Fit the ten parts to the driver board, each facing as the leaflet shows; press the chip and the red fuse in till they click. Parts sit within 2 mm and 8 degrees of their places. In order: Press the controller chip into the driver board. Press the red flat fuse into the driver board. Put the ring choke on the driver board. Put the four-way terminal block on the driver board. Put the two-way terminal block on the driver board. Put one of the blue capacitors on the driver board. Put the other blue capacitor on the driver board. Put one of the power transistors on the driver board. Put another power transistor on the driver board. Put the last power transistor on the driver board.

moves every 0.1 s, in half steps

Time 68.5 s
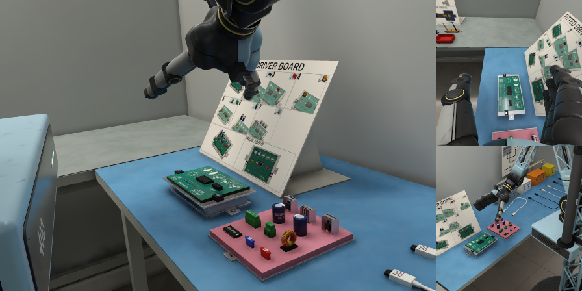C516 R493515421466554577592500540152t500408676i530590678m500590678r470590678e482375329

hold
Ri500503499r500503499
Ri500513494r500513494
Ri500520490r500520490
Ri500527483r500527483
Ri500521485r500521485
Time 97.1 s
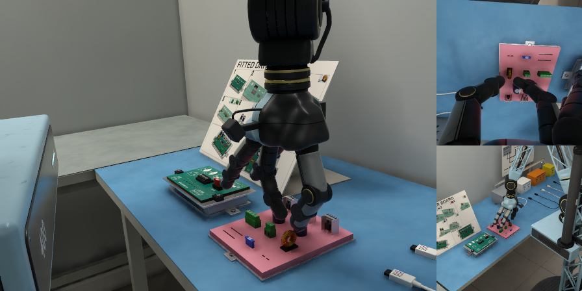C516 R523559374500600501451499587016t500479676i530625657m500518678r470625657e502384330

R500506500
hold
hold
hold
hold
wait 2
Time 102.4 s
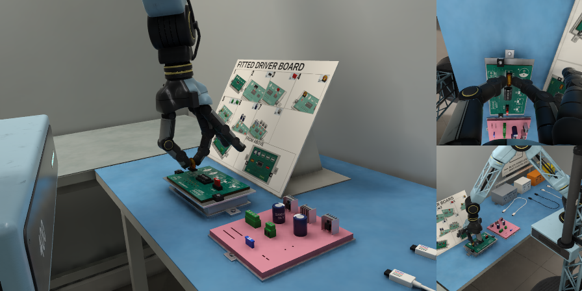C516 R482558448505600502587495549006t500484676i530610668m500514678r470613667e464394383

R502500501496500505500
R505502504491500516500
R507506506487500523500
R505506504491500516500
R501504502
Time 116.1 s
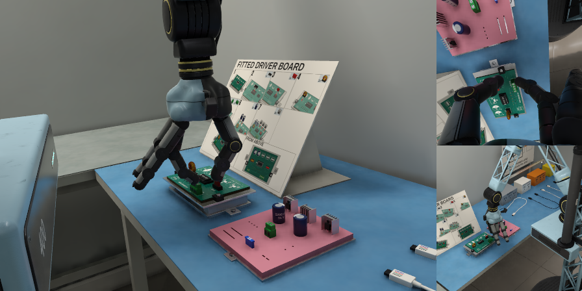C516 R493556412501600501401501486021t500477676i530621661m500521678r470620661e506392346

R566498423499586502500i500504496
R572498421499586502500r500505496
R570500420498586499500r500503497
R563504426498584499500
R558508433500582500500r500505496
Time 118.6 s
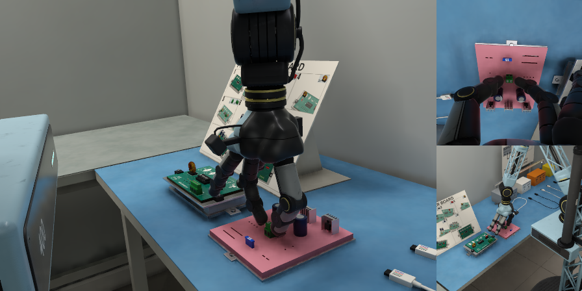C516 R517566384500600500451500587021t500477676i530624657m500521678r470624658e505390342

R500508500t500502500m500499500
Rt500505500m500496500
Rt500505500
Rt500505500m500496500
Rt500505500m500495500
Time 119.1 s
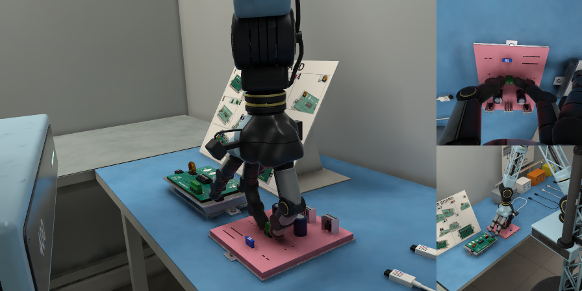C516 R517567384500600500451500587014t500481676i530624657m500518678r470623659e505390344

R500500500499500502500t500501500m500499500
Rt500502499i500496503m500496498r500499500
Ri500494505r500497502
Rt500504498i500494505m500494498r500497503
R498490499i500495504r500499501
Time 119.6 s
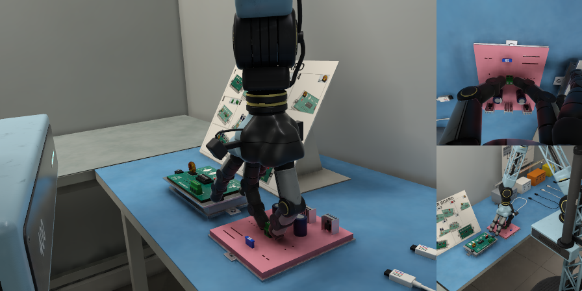C516 R517567384499600500451500587012t500482676i530619661m500517678r470617664e506391343

R498476499t500504499i500494505
R498454499i500494504
R499438504i500495504r500499500
R489438516
R476450533
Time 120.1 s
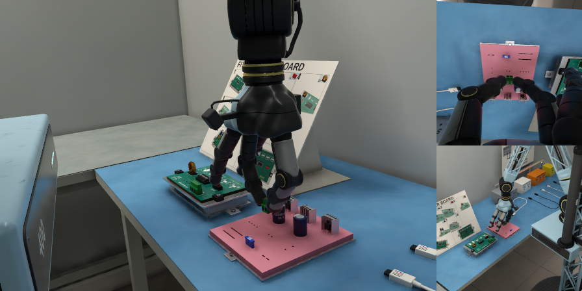C516 R516555385500600500451500587011t500482676i530612667m500517678r470616664e499384334

R457470556i500498501r500495504
R442486579502500501500
R426498598
R419500610504500501500r500499500
R413500617
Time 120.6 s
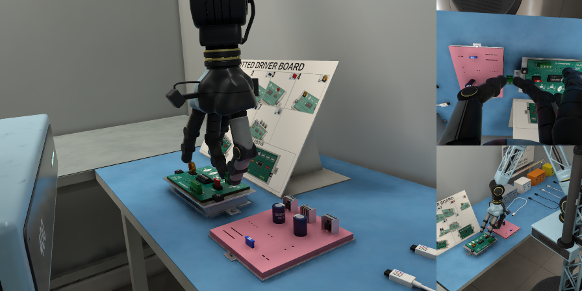C516 R500551407499600501451499587011t500482676i530610668m500517678r470611668e492384346

R413498617
R413500615503500503500r500499500
R417502609e487528569
R430510592e490530566
R443520575504500501500
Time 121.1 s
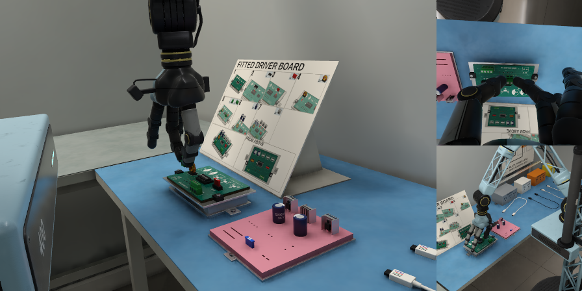C516 R479552435498600502451497587011t500483676i530610668m500517678r470610667e487390365

R463528550
R480532527
R493528510
R499518504
hold
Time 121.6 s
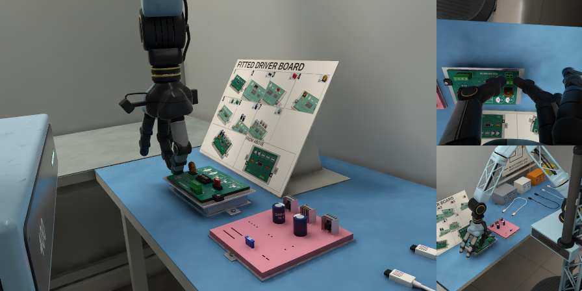C516 R473559443498600503451496587011t500483676i530610668m500517678r470610667e486396374

R501502498
hold
hold
hold
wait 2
R501500498504500501500
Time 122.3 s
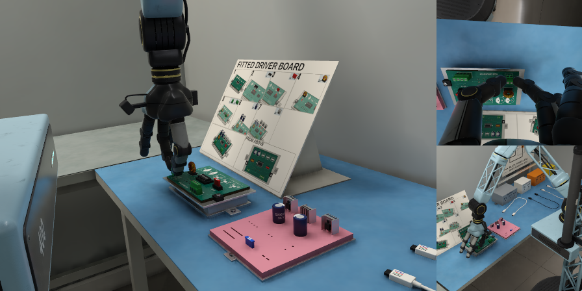C516 R473559443498600504451495587011t500483676i530610668m500517678r470610667e486396375

R499504496510498503500
R500504494510498503500
R499504496
R498504499
R498506499
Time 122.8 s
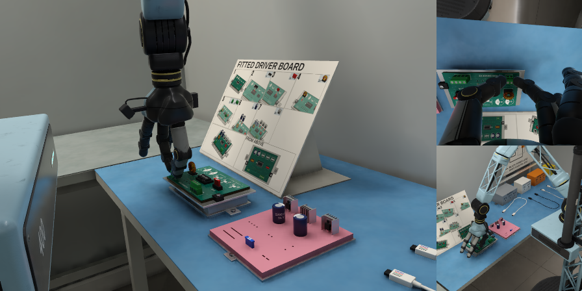C516 R473561442496600509451491586011t500483676i530610668m500517678r470610667e487395373

R500504500
R500504500
R500504500
R500504500
R500504500
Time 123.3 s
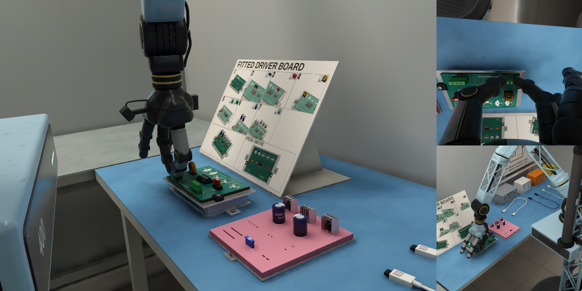C516 R473562443496600509451491586011t500483676i530610668m500517678r470610667e487396374

hold
R500500500
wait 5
Rt500502499m500495498
Rt500501500m500498500
Rt500499500m500501500
hold
Rt500499500m500501500
Rt500499500m500501500
Rt500497500m500502500
hold
Rt500497500i500503498m500501500r500503498
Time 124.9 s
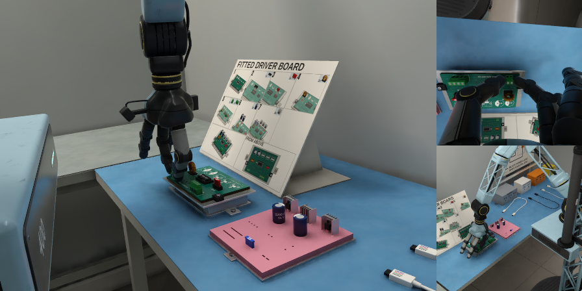C516 R473562443496600509451491586017t500479676i530610668m500520678r470610667e487396374

Ri500509494r500509494
R501498498t500499500i500511492m500499500r500509494
R501492498i500509493r500508494
R501482498i500506495m500500499r500506495
R500472500t500496500m500504500r500505496
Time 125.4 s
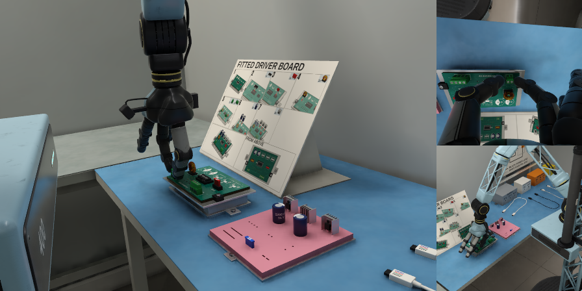C516 R473560442496600509451491587019t500478676i530622659m500520678r470621660e487395373

R501464498i500502498m500505500
R509470492500496500500
R518484482500492500500i500501499
R533496466498488501500
R550498448496484499500
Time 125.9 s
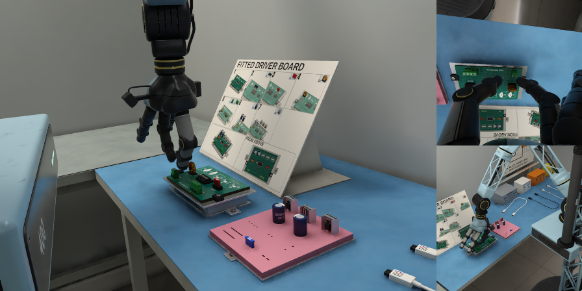C516 R477554439496600508446491584027t500474676i530625657m500524678r470624657e489392366

R572498429496480499500
R585500412496478499500
R596502403496480499500e531486434
R598502397496480499500e505478445
R595498400497478497500e500478450
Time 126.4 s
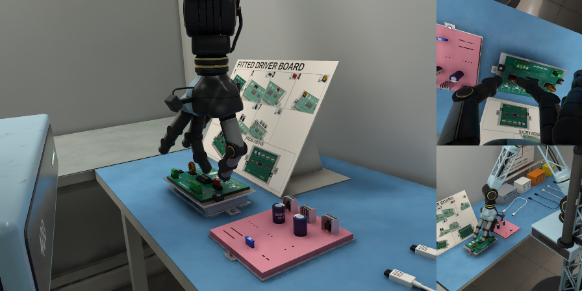C516 R499554416496600505431494572027t500474676i530625657m500525678r470624657e497388350

R597498401497478497500e516486442
R596500403495480496500e529494435
R591502405495480496500e531500436
R579504419495480496500
R565506433497482497500
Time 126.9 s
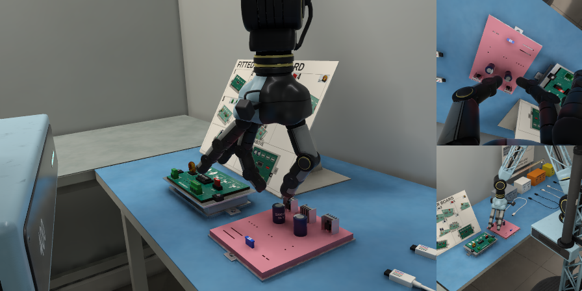C516 R522554391498600501418497558027t500474676i530625657m500525678r470624657e504387334

R544512454497486497500
R527518472497490497500
R514518487499494498500
R505514495
R501508498
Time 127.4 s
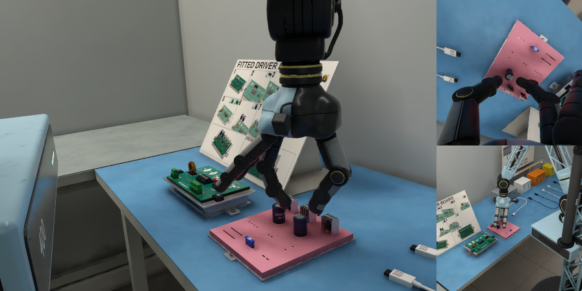C516 R529558384499600500414499551027t500474676i530625657m500525678r470624657e508389331

hold
hold
hold
hold
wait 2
R500504500
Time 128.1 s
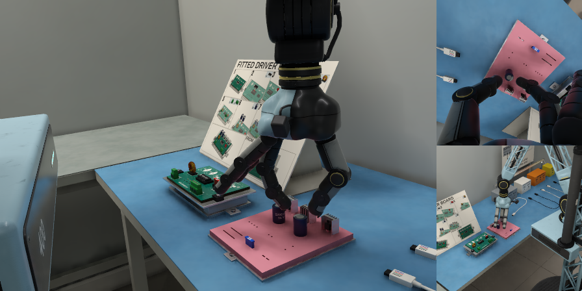C516 R529559384499600500414499551027t500474676i530625657m500525678r470624657e508389332

R501512502
R501520502
R500524500
R498522499
R500520500
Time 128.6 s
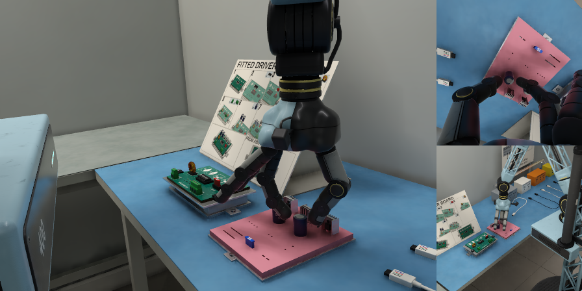C516 R529564384499600500414499551027t500474676i530625657m500525678r470624657e511392335

R500514500
R500508500t500503500m500498500
Rt500506500m500495500
Rm500495500
Rt500505500m500495500
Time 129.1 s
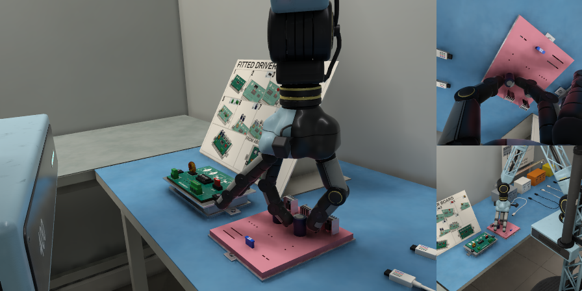C516 R529566384499600500414499551020t500478676i530625657m500521678r470624657e512393336

Rt500502499m500498499
Rt500503498i500496503m500495498r500497503
R500498500i500493506r500493506
R500490500t500504499i500492506m500494498
R500476500i500493505
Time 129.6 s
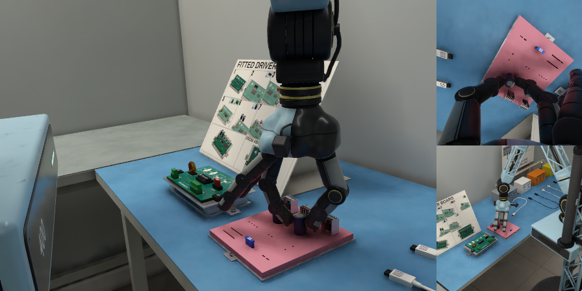C516 R530565384499600500414499551018t500479676i530618662m500521678r470619662e511392336

R500454500500502500500i500493505r500496503
R498436501500506500500r500496503
R492436506500516500500
R484448512500532500500i500498502r500497502
R472470525500556500500
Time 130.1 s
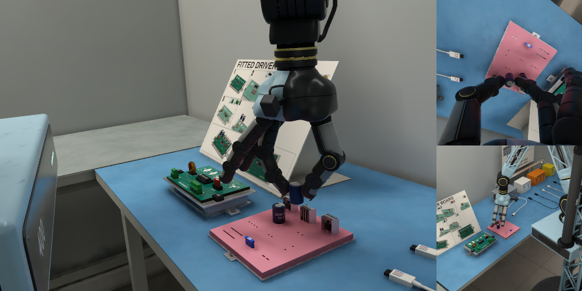C516 R528551385500600500421500561018t500479676i530612667m500521678r470614666e502384330

R460488537500574500500r500497502
R452498545499582502500
R449500548499580502500
R448500550499578502500
R449500556500574500500
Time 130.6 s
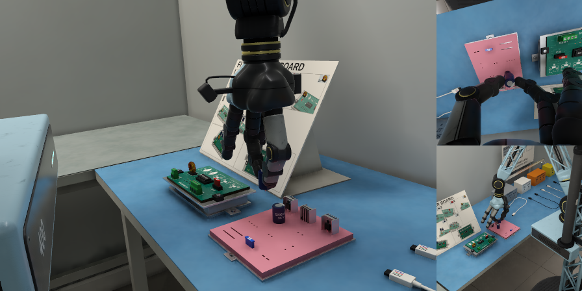C516 R516550397499600500480500598018t500479676i530611668m500521678r470611667e490382343

R448498558500572500500
R450498561500570500500
R453500562500572500500
R457500565500572500500
R458500569502574501500
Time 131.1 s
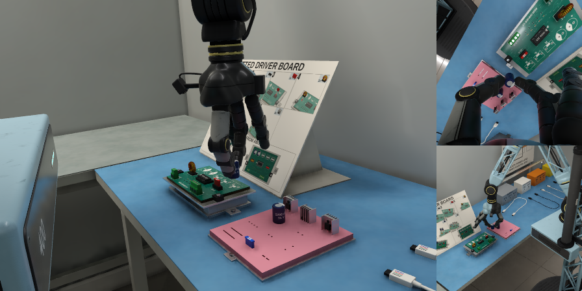C516 R504550413500600500544500590018t500479676i530611668m500521678r470611668e479382357

R460500576502578501500
R462500581500582500500
R467500586500584500500
R471500587500586500500
R475500587502590501500
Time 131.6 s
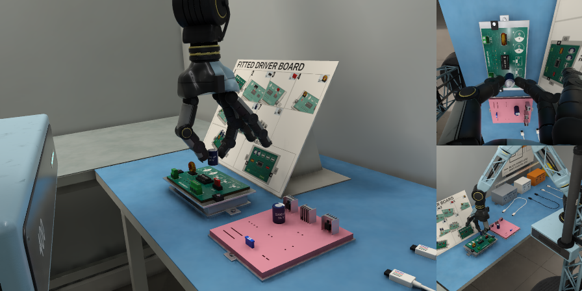C516 R494550434500600500594500535018t500479676i530611668m500521678r470611668e466387372

R479500581502592501500
R483502574500590500500
R487512561500582500500
R491522547501568498500
R494530527502546499500
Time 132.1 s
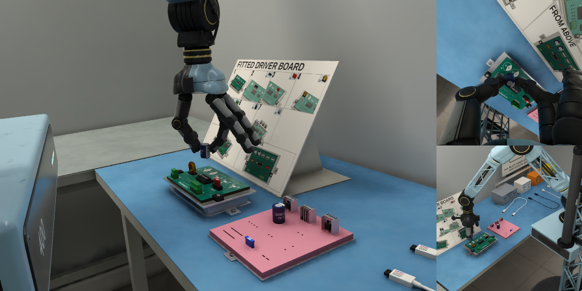C516 R490552452500600500592500460018t500479676i530611668m500521678r470611668e455394386

R498532514502526499500
R501526504
R500516500500502500500
hold
hold
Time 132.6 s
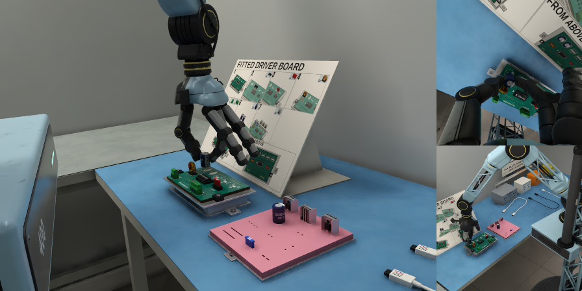C516 R490558454500600500586500450018t500479676i530611668m500521678r470611668e454398391

hold
R500500500
hold
hold
R500500500500502500500
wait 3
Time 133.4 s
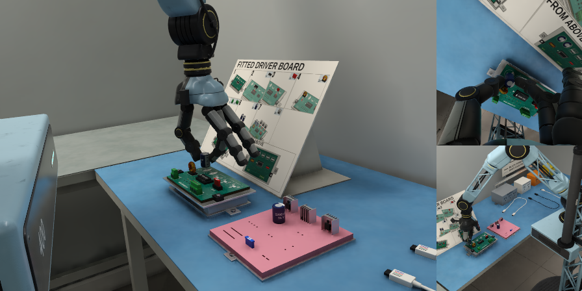C516 R490558454500600500586500449018t500479676i530611668m500521678r470611668e454398391

R500500500497500497500
R499504504493502494500
R498506506
R499506502497502497500
R502504499
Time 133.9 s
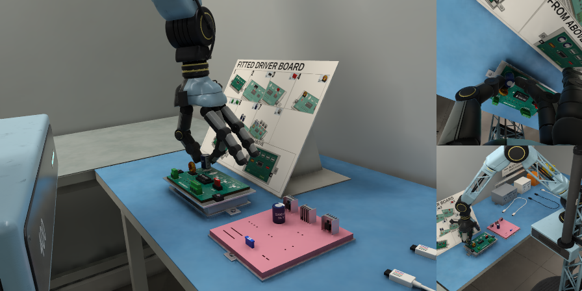C516 R490559455503600497585495448018t500479676i530611668m500521678r470611668e451400393

R500504500
R500504500
R501498498
hold
hold
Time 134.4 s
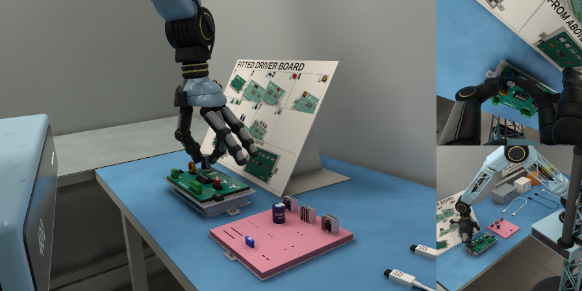C516 R490559455504600497585495448018t500479676i530611668m500521678r470611668e450400394

R500500500
hold
hold
R502500501t500504499m500492498r500499500
Rt500506498i500497502m500490497r500496503
Ri500495503r500493504
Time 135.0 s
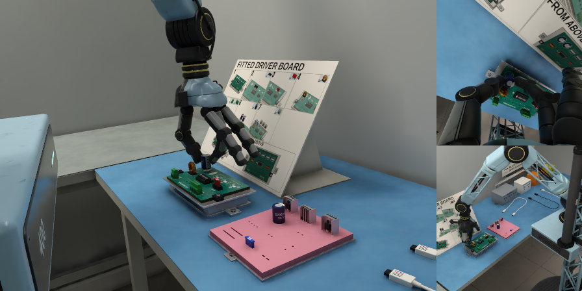C516 R490559455504600497585495448017t500479676i530609669m500520678r470609669e450400394

R499500496i500494504r500492505
Ri500494504r500493504
R499500498i500495503r500493503
R498500499
R496500499r500495502
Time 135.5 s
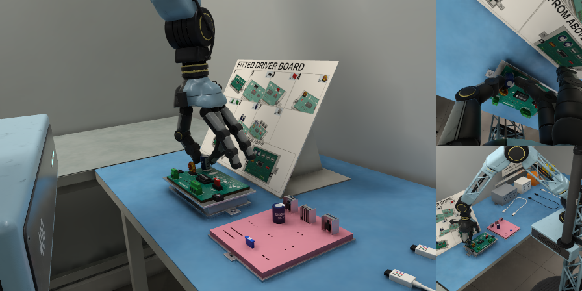C516 R490559454504600497585495448017t500479676i530601674m500520678r470598675e450400393

R498500501
Ri500498501r500497501
R501500504
R501500502
R502500501
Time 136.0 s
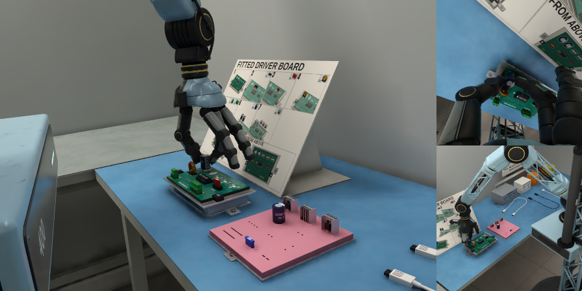C516 R490559455504600497585495448017t500479676i530600675m500520678r470594676e450401394

R502500501
R502500499
hold
hold
R499500498
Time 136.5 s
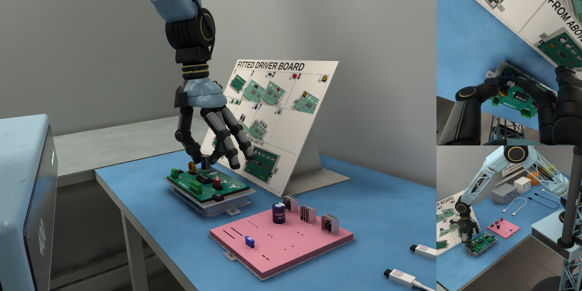C516 R490559455504600497585495448017t500479676i530600675m500520678r470594676e450401394

hold
R498502499
R500502500
hold
hold
hold
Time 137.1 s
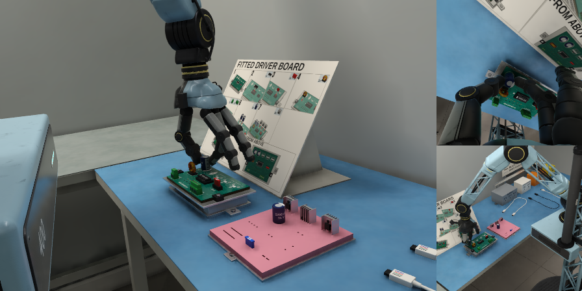C516 R490560455504600497585495448017t500479676i530600675m500520678r470594676e450401394

hold
Rt500503499m500495499
Rt500499500m500499500
Rm500501500
Rt500499500
Rt500499500m500501500
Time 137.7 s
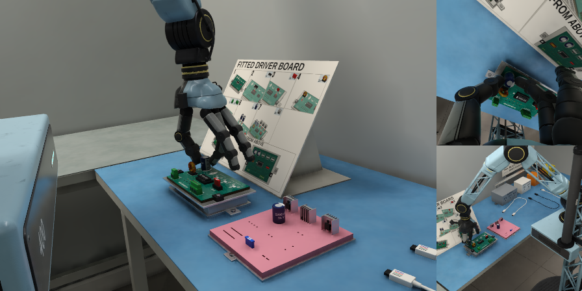C516 R490560455504600497585495448020t500478676i530600675m500522679r470594676e450401394

Rt500498500i500502499r500502499
Rt500497500i500503498m500502500r500504498
hold
Ri500510494m500501500r500512494
Ri500516490r500514492
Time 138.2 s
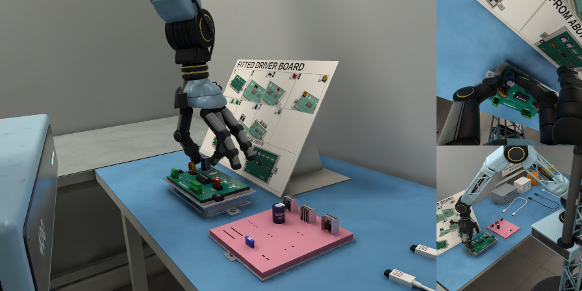C516 R490560455504600497585495448025t500475676i530604672m500523679r470600673e450401394

R500496500i500515489r500519488
R500486500i500510492r500516489
R501472498t500499500i500505496m500501500r500512491
R501460498i500504496
R505460491i500505496r500504497
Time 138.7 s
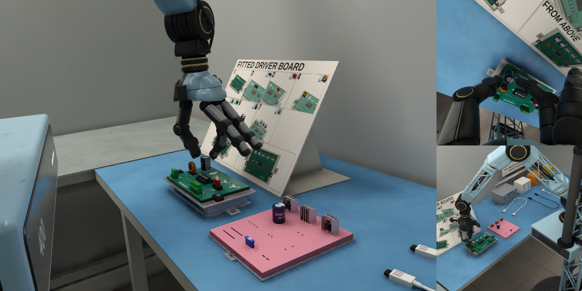C516 R490555455504600497585495448026t500474676i530619662m500524679r470622659e450398391

R510472480500504500500i500506495
R524486459502506501500
R538496434501510502500
R552498411501512502500
R560500392501512502500
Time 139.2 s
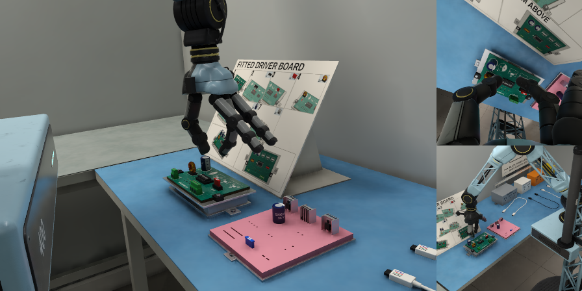C516 R497551442502600498582497442027t500474676i530624658m500524679r470624657e454392383

R566498384502512501500
R569500380502512501500
R567500382499512502500
R564502385499512502500
R559508394499512502500
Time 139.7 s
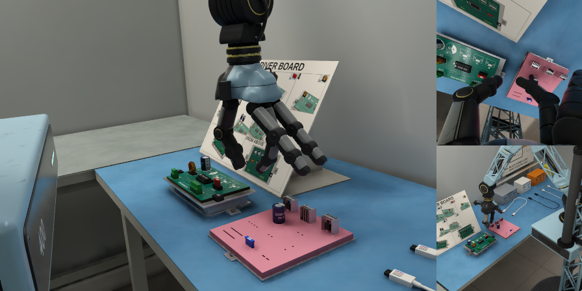C516 R514551411501600499575499434027t500474676i530624658m500524679r470624657e466385370

R550516410502510501500
R537526436500508500500
R522530460500506500500
R509528482500504500500
R504520493500502500500
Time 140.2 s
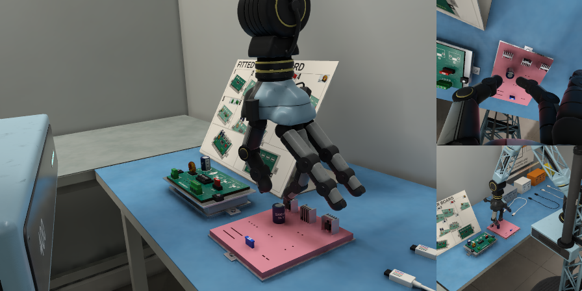C516 R523557396500600501570501429027t500474676i530624658m500524679r470624657e476386366

R501512498
hold
hold
hold
hold
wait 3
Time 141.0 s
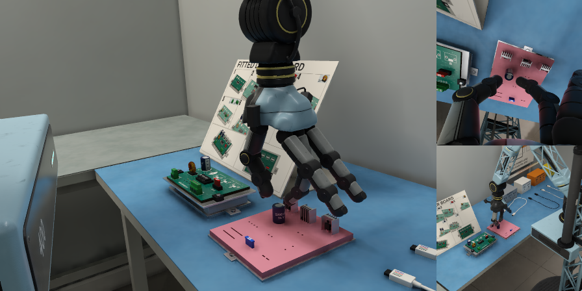C516 R523559396500600500570500429027t500474676i530624658m500524679r470624657e477387367

R500504500
R502512501
R502518501500502500500
R500522500
R498522499
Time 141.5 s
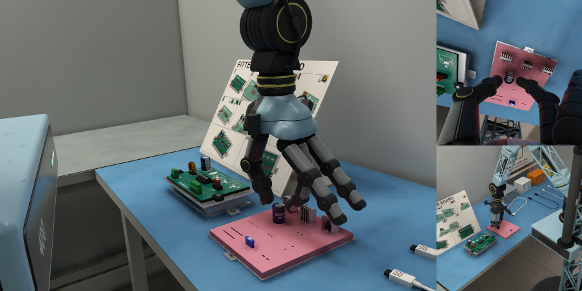C516 R523563396500600500569500428027t500474676i530624658m500524679r470624657e480389369

R501520498
R502514499
R500508500t500503499m500497499
Rt500506499m500494499
Rt500506500
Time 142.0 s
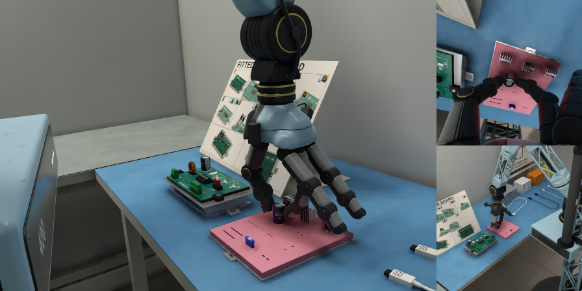C516 R523566396500600500569500428020t500477676i530624658m500521678r470624657e482391371

Rt500505500m500495500
Rt500501499m500498499
Rt500501499i500498502m500496498r500495504
Rt500503499i500496503m500494498r500493506
R500490500i500495504r500492506
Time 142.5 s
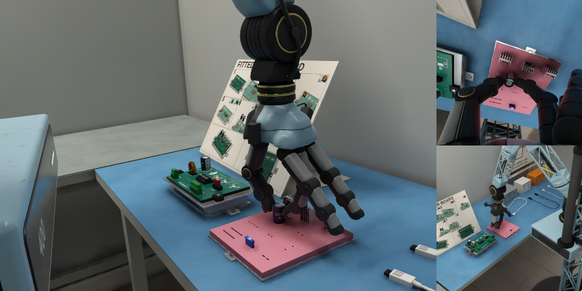C516 R523565396500600500569500428018t500478676i530620661m500520678r470619661e482391370

R500476500t500504499i500496503r500493506
R501454498i500494505r500493505
R501438498498498499500
R498438499498492499500
R495448503500482500500i500500499
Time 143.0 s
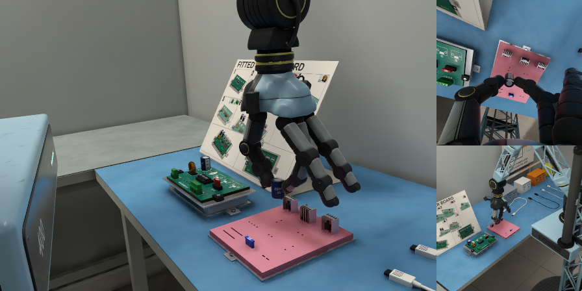C516 R523552396500600500572500431018t500478676i530614666m500520678r470611667e474384364

R494468507500466500500
R489486509500452500500i500500499
R481498515500432500500i500496502r500499500
R476500518500418500500
R471498523500404500500
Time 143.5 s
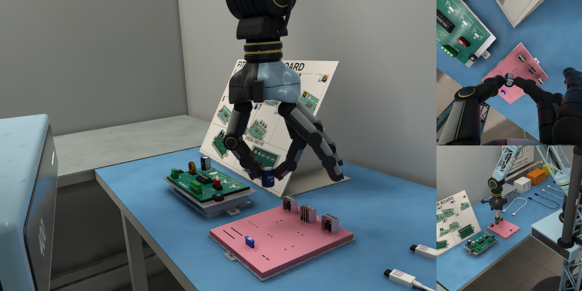C516 R518550399500600500598500481018t500478676i530611667m500520678r470610668e474382359

R465500528500396500500
R460500532500392500500
R457500535499390502500
R457498540499390502500
R459500542502390501500
